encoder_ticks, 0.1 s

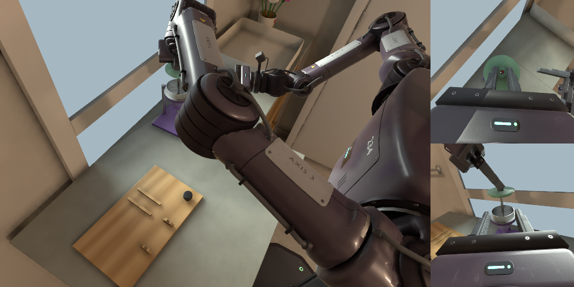R joints 82 82 -124 121 35 -10 -111, 551 -241 217, 91 40 -9, 40 -92 0, 54. L joints 105 -8 -106 52 -48 17 -75, 643 -195 259, 33 -48 -81, -83 -55 -1, 19. Torso joints 787. Base. Camera 269 407 757, 21 -60 -77, -88 -46 12
2984,2985,633,3429,2451,1938,786,54,3244,1956,847,2637,1502,2236,1196,19,787,0,0,2048

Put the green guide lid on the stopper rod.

2984,2985,633,3429,2451,1938,786,54,3229,1957,843,2641,1513,2224,1195,0,787,0,0,2048
